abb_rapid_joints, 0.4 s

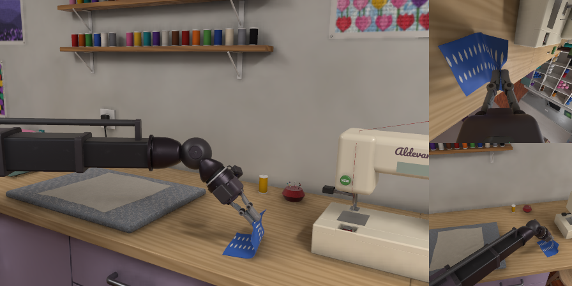R joints 59 146 125 -17 -47 -63, 473 -777 930, 17 -69 -70, 12 -69 71, 2. Torso joints 567. Camera -288 -1107 1264, 85 49 -20, 50 -87 2
MoveAbsJ [58.7,146.1,124.8,-17.0,-47.3,-62.7], vmax, fine, tool0;
g_MoveTo 1.9;
Set_torso [567.3];

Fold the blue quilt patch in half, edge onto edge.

MoveAbsJ [58.7,146.4,125.1,-16.9,-47.4,-62.8], vmax, fine, tool0;
g_MoveTo 0.0;
Set_torso [550.1];
